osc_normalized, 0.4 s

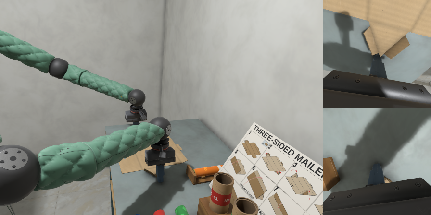R 841 -425 14, -2 -17 -98, -100 9 0, 0. L 881 4 14, 2 17 -99, -100 9 0, 0. Base. Camera 517 -1076 602, 40 84 -37, 91 -42 5

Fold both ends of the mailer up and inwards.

[0.003, 0.058, 0.011, 0.000, 0.000, 0.000, 1.00, -0.010, -0.047, 0.011, 0.000, 0.000, 0.000, 1.00, 0.000, 0.000, 0.000]
